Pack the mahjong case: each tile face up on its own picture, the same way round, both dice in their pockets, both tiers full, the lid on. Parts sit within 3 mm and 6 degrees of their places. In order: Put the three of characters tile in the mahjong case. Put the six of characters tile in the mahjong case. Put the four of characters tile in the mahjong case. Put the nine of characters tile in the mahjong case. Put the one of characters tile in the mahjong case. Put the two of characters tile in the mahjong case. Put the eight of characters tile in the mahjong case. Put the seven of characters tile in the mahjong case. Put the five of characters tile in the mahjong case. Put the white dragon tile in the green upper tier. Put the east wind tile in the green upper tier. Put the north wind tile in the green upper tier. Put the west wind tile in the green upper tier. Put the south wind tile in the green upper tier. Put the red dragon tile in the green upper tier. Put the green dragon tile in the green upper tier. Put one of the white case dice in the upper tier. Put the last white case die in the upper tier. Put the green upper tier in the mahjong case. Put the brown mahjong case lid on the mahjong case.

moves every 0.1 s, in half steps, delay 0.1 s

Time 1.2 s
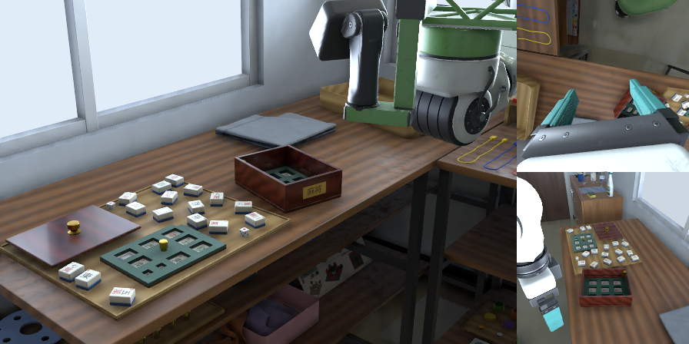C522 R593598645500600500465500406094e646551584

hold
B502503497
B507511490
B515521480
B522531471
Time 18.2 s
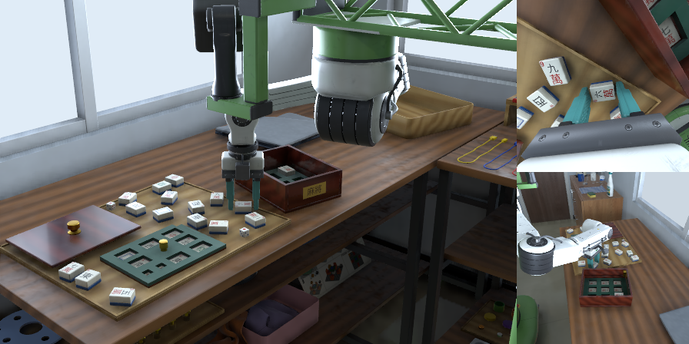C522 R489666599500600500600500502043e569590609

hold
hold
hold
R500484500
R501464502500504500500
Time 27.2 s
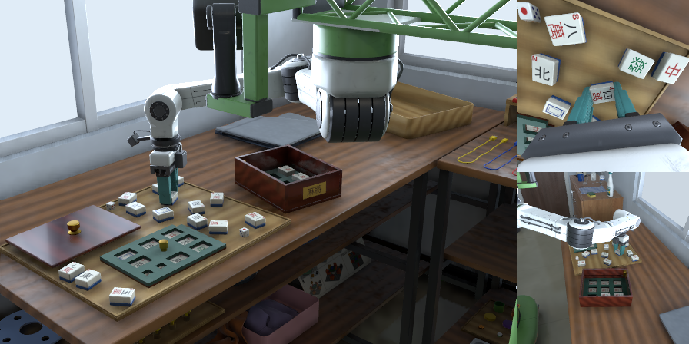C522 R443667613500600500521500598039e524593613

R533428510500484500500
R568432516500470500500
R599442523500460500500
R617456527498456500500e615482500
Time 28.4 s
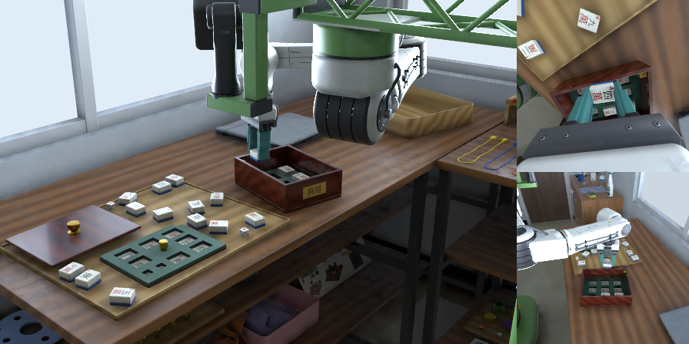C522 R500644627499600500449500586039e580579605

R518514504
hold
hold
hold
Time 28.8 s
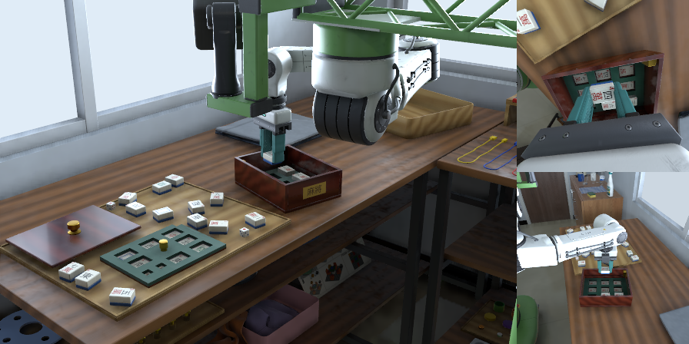C522 R506647629500600500444500583039e584580603

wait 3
R500526500
R500554500
R500568500
R500562500
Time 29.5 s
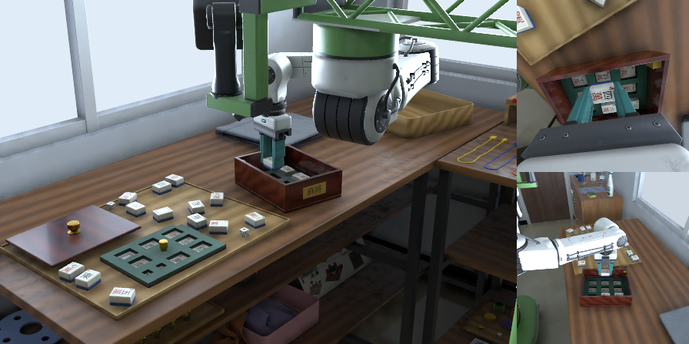C522 R506653629500600500444500583039e584583603

R500548500
R500532500
R500520500
R500514500
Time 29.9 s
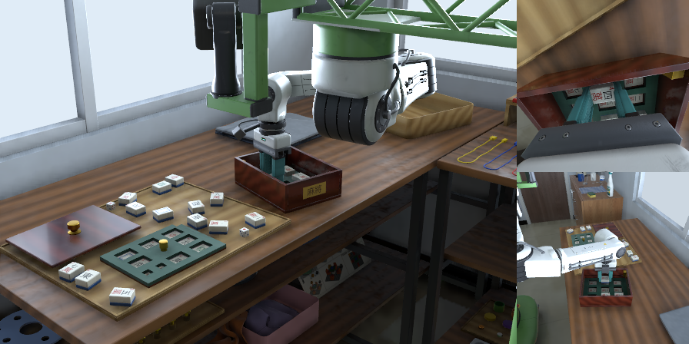C522 R506663629500600500444500583039e583589603

R500510500
R500506498
R500504498
R500502500
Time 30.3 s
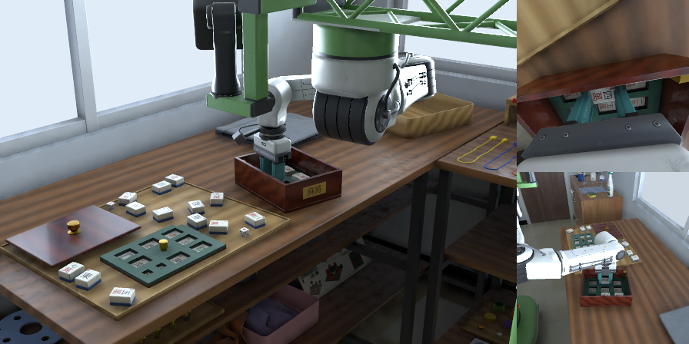C522 R506666629500600500444500583039e583590603

R500502500
hold
hold
R500498500
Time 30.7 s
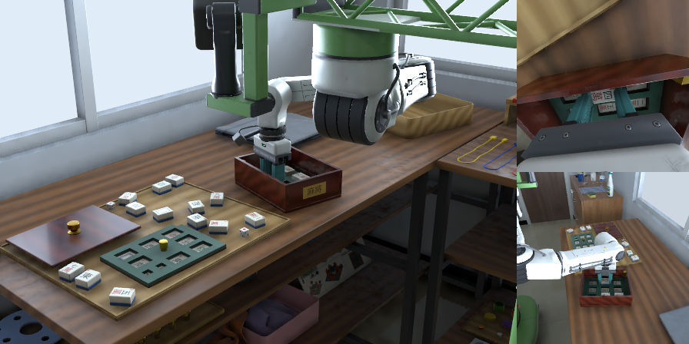C522 R506666629500600500444500583039e583591603

hold
R500498500500500500510
R500500500500500500509
hold
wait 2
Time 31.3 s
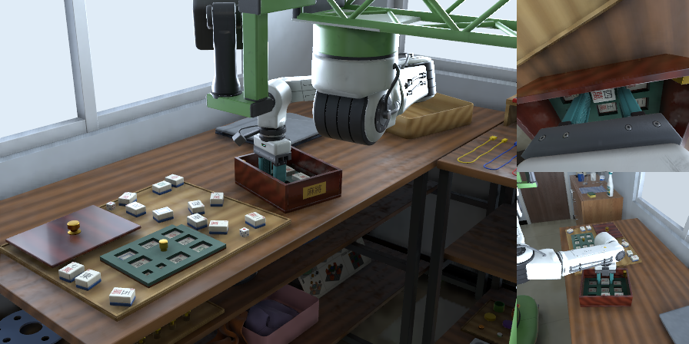C522 R506666629500600500444500583049e583591603

hold
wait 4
R500478500
R500456500
R500428500
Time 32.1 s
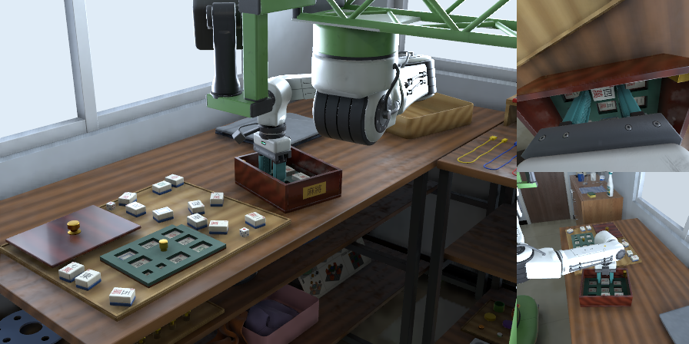C522 R506663629500600500444500583048e583590603

R497412497500502500500
R478424487500514500500
R453452475500526500500
R425482462500538500500
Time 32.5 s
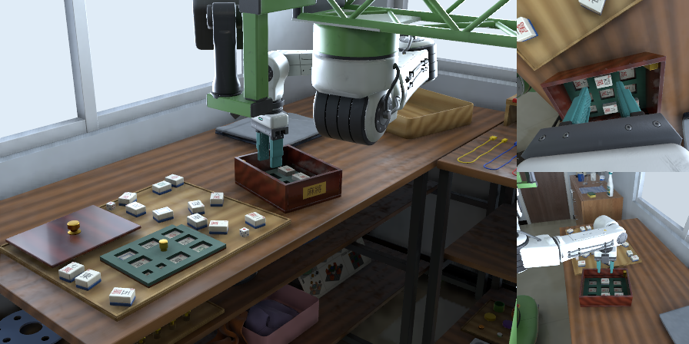C522 R503648627500600500449500586048e583581604

R410504454500544500500e427508532
R405526449500546500500e419524532
R409538450500546500500
R420544457500542502500
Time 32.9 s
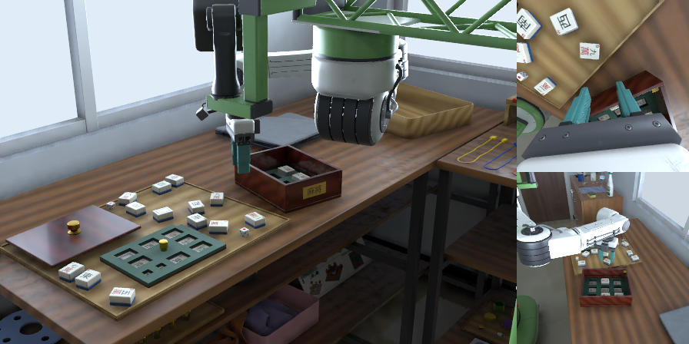C522 R485650617500600500478500598048e568582610

R436546467500536502500
R460538478500524500500
R480528489500510500500
R493514496
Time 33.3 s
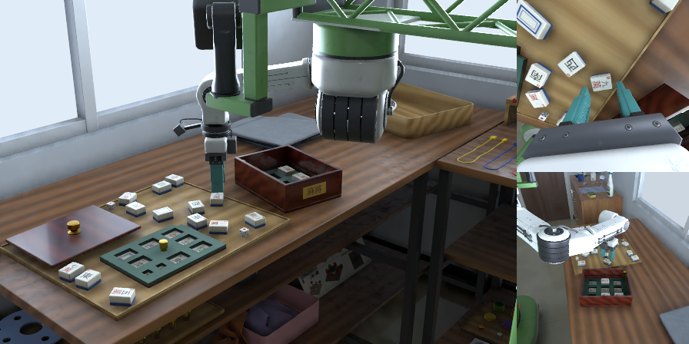C522 R473659611501600500500500600048e555587613

hold
hold
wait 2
R500506500
R500514500
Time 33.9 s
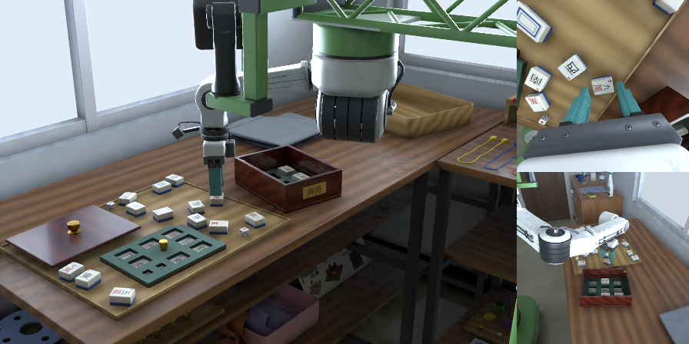C522 R473660611500600500500500600048e554589613

R500518500
R500516500
R500516498500502500500
R500514498500502500480
